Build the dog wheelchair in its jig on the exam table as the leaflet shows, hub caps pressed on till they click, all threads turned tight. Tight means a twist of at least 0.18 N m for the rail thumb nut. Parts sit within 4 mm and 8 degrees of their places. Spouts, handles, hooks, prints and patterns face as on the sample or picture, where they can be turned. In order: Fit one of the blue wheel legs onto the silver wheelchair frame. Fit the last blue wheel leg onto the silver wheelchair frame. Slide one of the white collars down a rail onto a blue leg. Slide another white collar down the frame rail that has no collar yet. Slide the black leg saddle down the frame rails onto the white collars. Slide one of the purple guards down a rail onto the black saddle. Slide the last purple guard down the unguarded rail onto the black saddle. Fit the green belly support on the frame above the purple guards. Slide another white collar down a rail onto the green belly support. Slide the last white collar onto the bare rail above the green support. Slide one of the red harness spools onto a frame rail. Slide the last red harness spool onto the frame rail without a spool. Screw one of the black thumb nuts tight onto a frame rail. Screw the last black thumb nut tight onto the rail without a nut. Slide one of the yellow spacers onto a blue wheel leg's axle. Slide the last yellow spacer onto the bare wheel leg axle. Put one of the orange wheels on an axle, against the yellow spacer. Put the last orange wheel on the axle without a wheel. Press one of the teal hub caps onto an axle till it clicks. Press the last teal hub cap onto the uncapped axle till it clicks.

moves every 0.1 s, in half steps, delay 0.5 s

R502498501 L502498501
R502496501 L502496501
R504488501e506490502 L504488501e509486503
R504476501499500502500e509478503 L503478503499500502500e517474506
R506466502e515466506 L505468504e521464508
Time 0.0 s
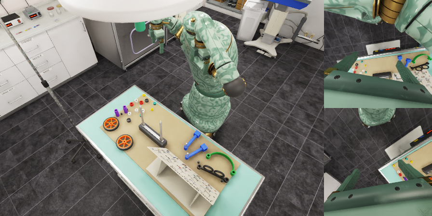C552 R491672505500600500541500409110e475635573 L545663447499600500542500409110e576645393

R503460503e517460506 L506460502e522456510
R502452501e521454506 L504452501e526450512
R504446501e524450505 L502446501e524446515
R504452501e522454504 L502450501e521450512
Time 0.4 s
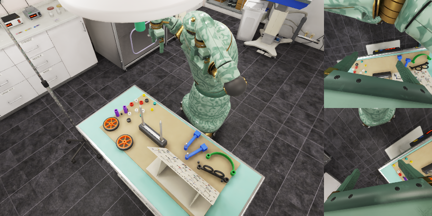C552 R491670505500600500541500409110e475634573 L545661447499600500542500409110e577644394

R502458501e518458504 L502458501e517454511
R500460500e518458504 L501460503e516456508
R502456501e518456504 L501458503e517454511
R502454501e519456505 L502456501499500502500e517454511
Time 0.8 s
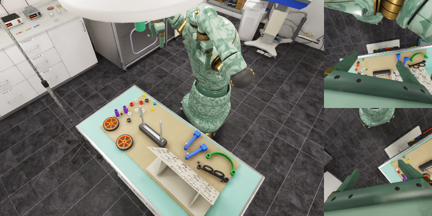C552 R492660506499600500541500409110e479626574 L546652448499600500542500409110e582635396

R502458501e518458504 L502456501e515456510
R500462500e516460504 L500460500e514458509
R500462500e516460504 L500462500e514458509
R500460500e516460504 L502462501e514458509
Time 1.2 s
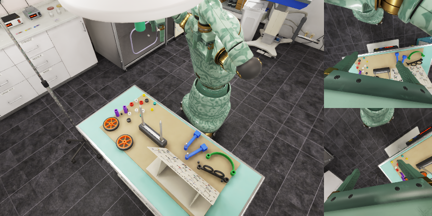C552 R492651506499600500541500409110e484616575 L546642448499600500542500409110e586624399

R502460501e516460504 L502460501e514456509
R502458501e516458502 L500458500e514454509
R500456500e516456502 L499456502e513452511
R500460500e516456502 L499460502e512454509
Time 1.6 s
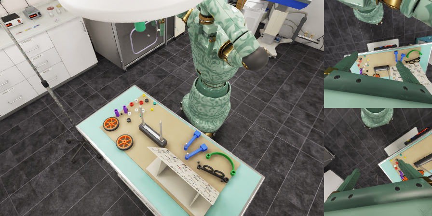C552 R492642506499600500541500409110e487607576 L546634448498600499542500409110e589615401

R500458500e516456502 L500456500e512454509
R500456500e516456502 L500456500e512454509
R500456500e517456500 L500456500e511452510
R500460500e515458499 L500458500500500500500e511454510
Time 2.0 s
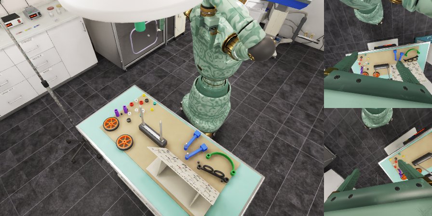C552 R492634506499600500541501409110e491598576 L546625448498600499542500409110e592605403

R500460500e515458501 L500458500e512454509
R500460500e515458501 L500460500e510454508
R500460500e513458499 L500460500500500500500e510454508
R498464499e511460500 L498464499e508458507
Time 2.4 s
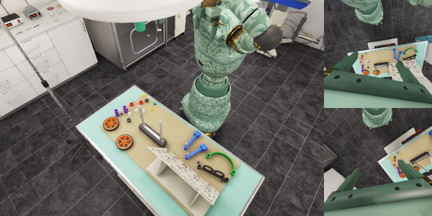C552 R492625506499600500541501409110e495588576 L546616448498600499542500409110e595595405

R498472499e508464501 L498472499e507462505
R498484499501500498500e504476500 L498482499e505474504
L498492499501500498500e502490501
Le499498502
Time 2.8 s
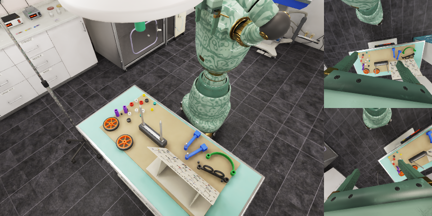C552 R492616506499600500541501409110e498579576 L546607447499600499542500409110e597585407

hold
hold
hold
hold
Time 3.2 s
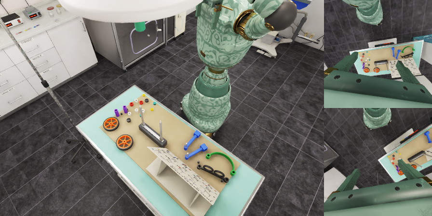C552 R491611506500600501541501409110e500572576 L545602447499600499542500409110e599577408

R500498500 L499500502
L499502504502502501500
L497506508506504502500
L493510512508506503500e500506496
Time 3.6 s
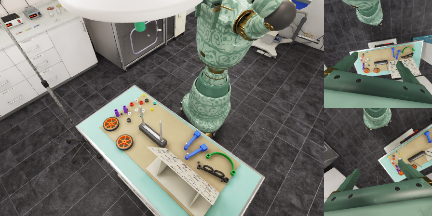C552 R491611506500600501541501409110e500572575 L545602447500600500542500409110e599577408

L491514518510508502500e495506496
L489516524515510501500e491510495
L487520529518512502500e490516492
L484522537523512502500e486520491
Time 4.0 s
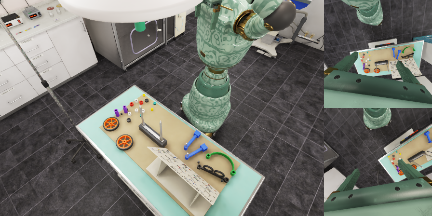C552 R491611505500600501541501409110e500572575 L545603448499600501541501409110e598577408

L483522545526512503500e485522490
L482520553531510503500e485524488
L485518563537508503500e485528488
L486514572544506501500e486532486
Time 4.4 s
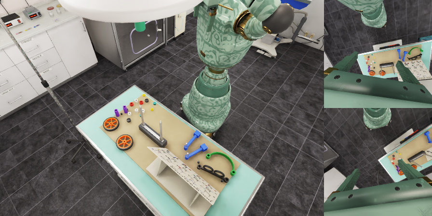C552 R491611506500600501541501409110e500572575 L542606452499600510535510407110e597579407

L486506578551502500500e486536486
L487494581556498497500e487540484
L488482583562494495500e487544484
L485468582565488490500e488544485
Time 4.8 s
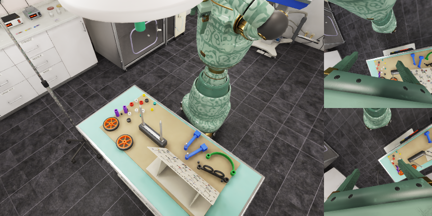C552 R491611505500600501541501409110e500572575 L539611462498595530527529408110e594584405

L480456576569482485500e490546486
L474446565572474478500e495548485
L465438549573470469500e495552485
L452434531575464464500e493552489
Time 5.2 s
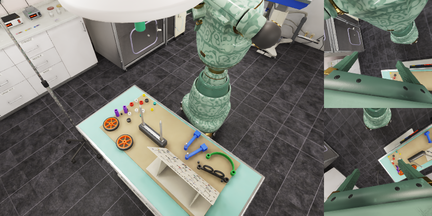C552 R491611505500600501541501409110e500572575 L536612479500578563527561425110e591591402

L438438511576460456500e500554487
L425448489574456449500
L416468469568454442500
L409492451567452435500
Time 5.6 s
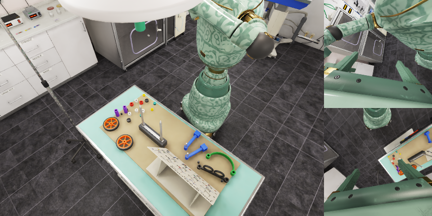C552 R491611505500600501541501409110e500572575 L531603494495539592545583468110e588600399

L406522437562452429500
L409554430558452423500
L413580423548450428500e510548497
L420596417531446439500e506548500
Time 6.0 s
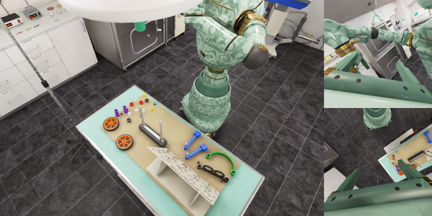C552 R491611505500600501541501409110e500572575 L517591495471493595572565527110e587610397

L430610412516444446500e503548503
L447620412508446450500e502546505
L465628415504450448500e505546504
L484632417500454447500e507544505
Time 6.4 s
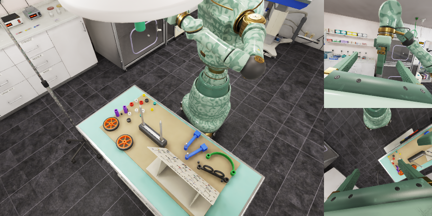C552 R491611505500600501541501409110e500572575 L498598482433481571572503569110e588622396

L502632424498458448500e506542507
L517630430495462449500e508540507
L529622438493466450500e508538507
L540612444491470454500e510534508
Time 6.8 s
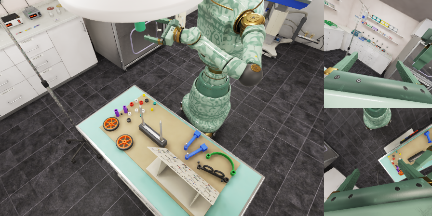C552 R491611505500600501541501409110e500572575 L485622464408505539536472589110e589632396

L548604452491474456500e510532508
L554594458490480458500e511528506
L554582463489482462500e511526506
L553570466490486464500e508524507
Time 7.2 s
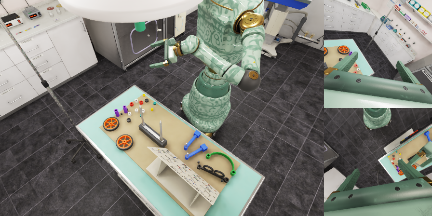C552 R491611505500600501541501409110e500572575 L486649448409540511497467594110e591641398

L551558472490488469500e508522507
L547550477491490473500e509520505
L542540479491492478500e509516505
L536532483492496480500e507512505
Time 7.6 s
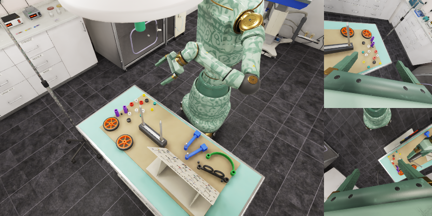C552 R491611505500600501541501409110e500572575 L496671438425566494472478594110e594647399

L530524488494496483500e503510503
L522516491496498488500e503508503
L512508496496498492500
L507504498
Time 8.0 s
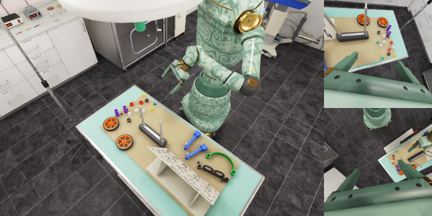C552 R491611505500600501541501409110e500572575 L506683432442580483461491592110e596652400

hold
hold
hold
R503500499
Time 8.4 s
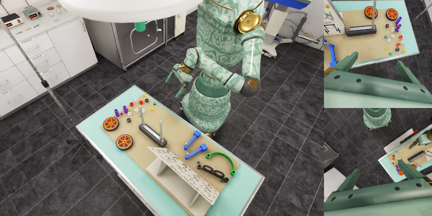C552 R491611505500600501541501409110e500572575 L512687430451585479459499591110e598654401

R503502497498498499500
R505506491495496496500
R509510486492496493500e492510504
R514514480489494490500e490512503
R520516473484492486500e486518503
R527518467481492482500e483522505
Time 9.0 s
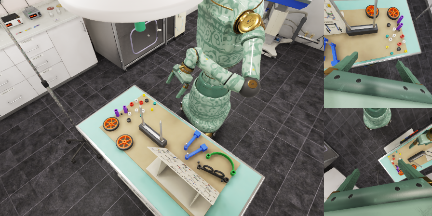C552 R491611505500600501541501409110e500572575 L513688430452585478458500591110e597655401

R532520461476492478500e482526504
R538518454473492475500e479532505
R546512451469494469500e475538506
R552504447464496463500e474542507
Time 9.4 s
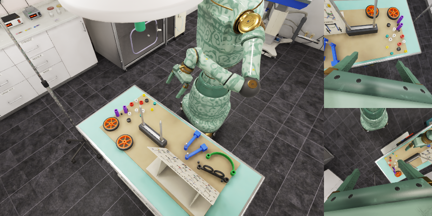C552 R493614502505600495544494410110e498574575 L512688430452585478458500591110e597655401

R555494444462500458500e474546507
R554484441460506453500e474550512
R551468442458512446500e474554512
R544456444460518440500e474560512
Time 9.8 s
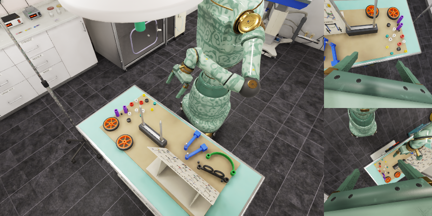C552 R500618494520596480547472416110e494579576 L513688430452585478458500591110e597655401

R530442447460522436500e476564513
R514432452462528430500e479562516
R490428458468534424500e481568516
R464428465472540419500e484570520
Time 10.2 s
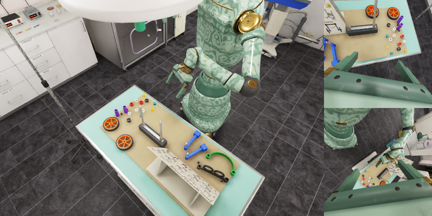C552 R511617482546577456534439428110e489588577 L513688430452585478458500591110e597654401

R438438473478544415500e487572523
R413454481485548413500e491570524 L500500500
R393478488492550412500e494574521
R379506498498550412500
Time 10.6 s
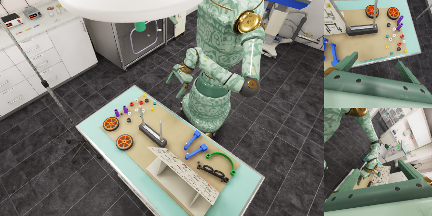C552 R517606470562536430490416447110e484600579 L513688430452585478458500591110e597655401

R373538509507550413500
R373570519514550411500e507568528
R385596528519548415500e509568527
R401624538525546420500e513566528
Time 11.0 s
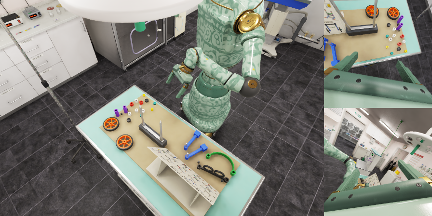C552 R505594464544490411430434473110e482614584 L513688430452585478458500591110e597655401

R420642549530544424500e515560529
R440652563535542430500e518554532
R460654575539538442500e519548535
R473648586543534454500e520542537
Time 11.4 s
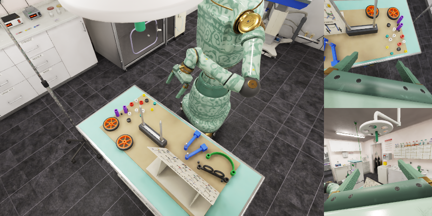C552 R480601465497480402400492505110e482628589 L512688430452585478458500591110e597654401

R482642596547532466500e521536540
R492630604548528475500e523530541
R498614608547524481500e523524541
R505598606546520485500e522520538
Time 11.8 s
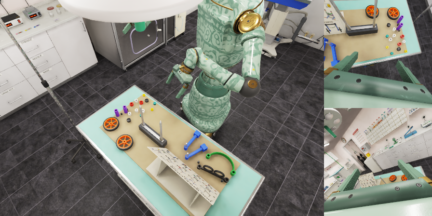C552 R462630475462512408417540539110e485641596 L512688430452585478458500591110e597655401

R510584600543516488500e520516533
R512570594540512489500e519514530
R514558588538510490500e517512528
R516546578533508493500e517508523
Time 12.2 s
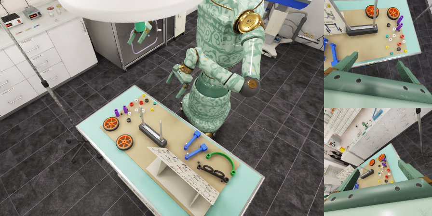C552 R458659495451550428441542569110e490649604 L512688430452585478458500591110e597654401

R516538568527506495500e514506520
R513528556525504496500e511504517
R509520544520502497500e508504512
R507514533513502499500e507502509
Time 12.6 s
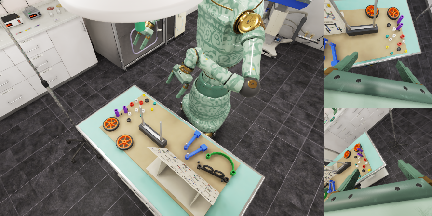C552 R460677517449573454454523586110e495653612 L512688430452585478458500591110e597655401

R505508521509500499500e504502506
hold
R501500503
hold
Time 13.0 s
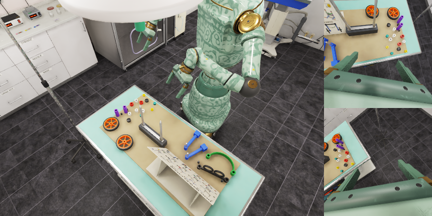C552 R463685531451582472458506591110e498654617 L513688430452585478458500591110e597655401

hold
hold
B501500501
B503502504
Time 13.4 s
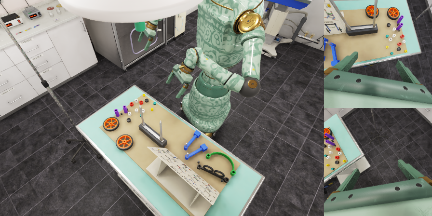C552 R464688536452585478458500591110e499655619 L512688430452585478458500591110e597655401

B507504507
B510506511
B513507515
B516509518
B519510521
B521512524
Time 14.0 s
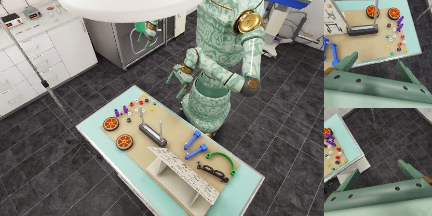C552 R464688534452585477458500591110e498655618 L513688428452585477458500591110e598655401

B523513526
B525514527
B527515529
B528516531
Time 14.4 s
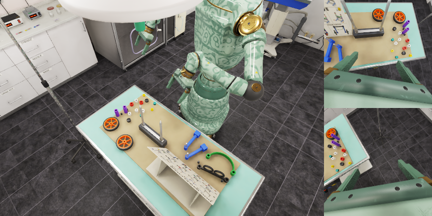C552 R460688523453585475453500589110e491655608 L514688419453585475454500589110e600655396

B528516532
B528516532
B527516531
B527516530
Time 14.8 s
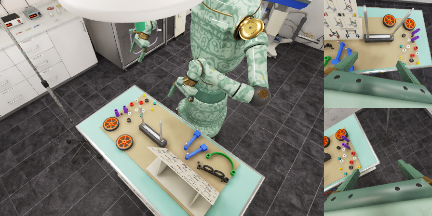C552 R455688502455585472447500585110e480655591 L516688403455585472447500585110e603655387

B527515530
B525514528
B523513526
B521512523
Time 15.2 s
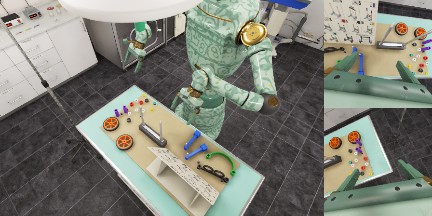C552 R450688477458585468439500579110e467655568 L521688384458585468439500579110e609655377

B518511521
B515509518
B513507514
B510505510
